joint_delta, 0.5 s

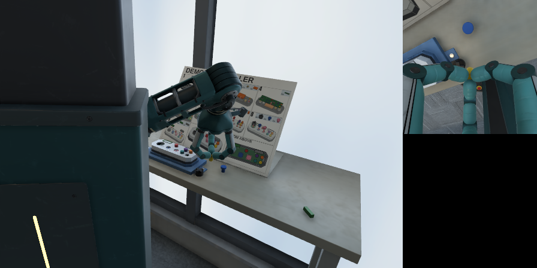R joints 91 -4 122 48 -105 113, 166 -269 68, 10 -2 -99, -99 11 -10, 6, tips 0 -11 136, 9 5 137, -11 6 137. Torso joints 660. Base. Camera -400 -141 376, 91 -15 -38, -14 -99 6

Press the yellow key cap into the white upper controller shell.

R344418575462584578494t500503497i495497496m505497496 B500500500
